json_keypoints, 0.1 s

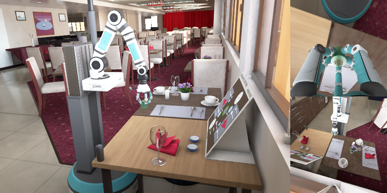R 388 34 88, 0 -1 -100, 59 81 -1, 35, tips 0 -24 146, 23 -8 146, 15 21 146, -16 22 146, -24 -8 146. Base. Camera 885 -1552 659, -28 91 -30, 96 28 -4
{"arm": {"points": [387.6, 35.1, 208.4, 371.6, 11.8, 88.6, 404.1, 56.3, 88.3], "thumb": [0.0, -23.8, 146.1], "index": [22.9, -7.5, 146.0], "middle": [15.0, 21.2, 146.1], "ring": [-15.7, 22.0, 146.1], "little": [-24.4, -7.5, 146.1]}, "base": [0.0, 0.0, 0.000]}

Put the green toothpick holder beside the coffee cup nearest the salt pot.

{"arm": {"points": [384.3, 90.4, 208.1, 372.5, 74.3, 88.1, 396.2, 106.9, 88.2], "thumb": [0.0, -13.2, 141.6], "index": [9.9, -3.5, 139.9], "middle": [5.7, 9.1, 139.1], "ring": [-7.1, 8.7, 139.4], "little": [-10.3, -1.8, 139.1]}, "base": [-0.1, -0.2, 0.000]}
